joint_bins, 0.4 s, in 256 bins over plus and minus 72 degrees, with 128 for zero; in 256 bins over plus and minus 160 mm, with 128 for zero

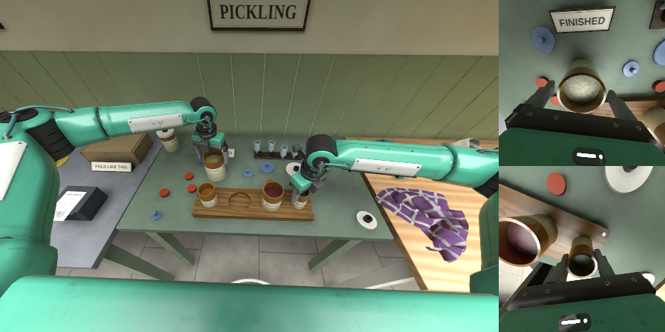R joints 84 47 -94 125 -99 85 -133, 455 -169 89, 1 0 -100, 53 -85 0, 49. L joints 91 37 -99 97 -90 82 -133, 607 167 108, -1 0 -100, -23 -97 0, 104. Torso joints 603. Base. Camera 135 2 592, 67 2 -74, 3 -100 0

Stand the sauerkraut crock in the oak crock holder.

125 128 126 127 124 126 128 90 127 128 127 127 127 127 128 170 128 128 128 128
